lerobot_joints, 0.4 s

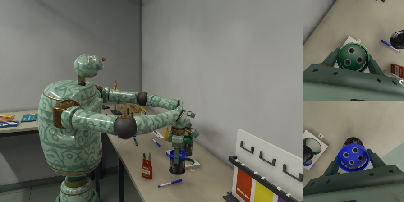R joints 96 27 -90 73 125 -109 90, 576 -172 995, -1 1 -100, -16 -99 0, 79. L joints 89 16 -81 67 100 -81 30, 638 37 990, 30 -29 -91, -69 -72 0, 78. Torso joints 332. Base. Camera 508 -1305 1540, -5 97 -23, 100 5 1
{"right_j1.pos": 96.1, "right_j2.pos": 27.3, "right_j3.pos": -89.7, "right_j4.pos": 73.0, "right_j5.pos": 124.8, "right_j6.pos": -109.0, "right_j7.pos": 89.9, "right_grip.pos": 71, "left_j1.pos": 88.7, "left_j2.pos": 16.0, "left_j3.pos": -81.1, "left_j4.pos": 67.2, "left_j5.pos": 100.4, "left_j6.pos": -81.1, "left_j7.pos": 30.3, "left_grip.pos": 71, "t1.pos": 332.1, "forward.pos": 0.0, "left.pos": 0.0, "turn_left.pos": 0.0}

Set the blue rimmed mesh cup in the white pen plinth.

{"right_j1.pos": 96.1, "right_j2.pos": 27.3, "right_j3.pos": -89.7, "right_j4.pos": 72.9, "right_j5.pos": 124.8, "right_j6.pos": -109.0, "right_j7.pos": 89.9, "right_grip.pos": 68, "left_j1.pos": 85.4, "left_j2.pos": 12.7, "left_j3.pos": -81.1, "left_j4.pos": 61.6, "left_j5.pos": 97.6, "left_j6.pos": -77.5, "left_j7.pos": 25.5, "left_grip.pos": 68, "t1.pos": 332.1, "forward.pos": 0.0, "left.pos": 0.0, "turn_left.pos": 0.0}
